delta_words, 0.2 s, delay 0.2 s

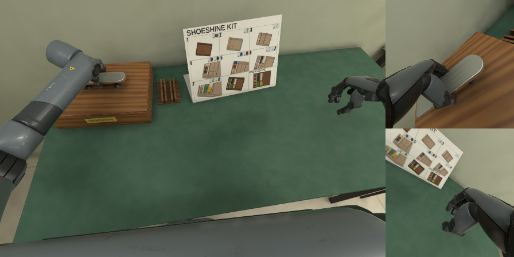R 462 455 369, 0 100 0, -2 0 100, 29, tips 17 24 123, 26 70 124, 6 69 124, -13 40 67. L -379 542 563, -7 100 -3, 8 -2 -100, 37, tips 17 -23 122, 26 -78 124, 6 -75 124, -16 -81 120. Base. Head -6 58. Camera 660, 0 85 52, 100 0 0

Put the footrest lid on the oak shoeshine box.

R right 0 close 1t500500500i500500500m500500500r500500500 L down 4 near 1 tipaway 0 close 17t501475493i501515498m500502500r499506500 E501500
